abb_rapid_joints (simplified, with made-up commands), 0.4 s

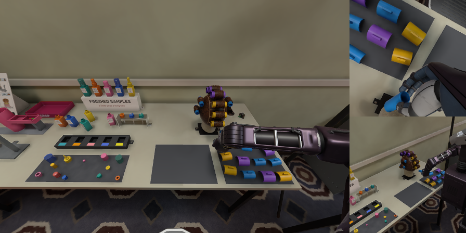R joints 93 57 -113 125 48 -71 -81, 495 -228 876, 88 -27 -38, -35 18 -92, 14, tips 12 24 104, 21 50 106, 5 52 105, -9 35 47, -18 35 42. Torso joints 608. Base. Head 0 42. Camera 134 -3 1336, 74 0 -67, -1 -100 0
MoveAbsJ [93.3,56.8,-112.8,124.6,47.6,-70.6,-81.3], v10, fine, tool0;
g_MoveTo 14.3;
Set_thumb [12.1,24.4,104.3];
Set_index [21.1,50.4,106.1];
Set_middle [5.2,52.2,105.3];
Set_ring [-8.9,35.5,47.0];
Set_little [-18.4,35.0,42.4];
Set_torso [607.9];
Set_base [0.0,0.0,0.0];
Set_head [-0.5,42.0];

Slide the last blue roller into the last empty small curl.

MoveAbsJ [94.0,62.4,-117.2,125.4,31.8,-69.0,-92.5], v150, fine, tool0;
g_MoveTo 0.0;
Set_thumb [14.2,39.9,99.6];
Set_index [18.8,40.8,102.8];
Set_middle [4.9,46.5,103.0];
Set_ring [-9.1,35.6,46.9];
Set_little [-18.0,35.1,42.3];
Set_base [0.0,0.1,0.0];
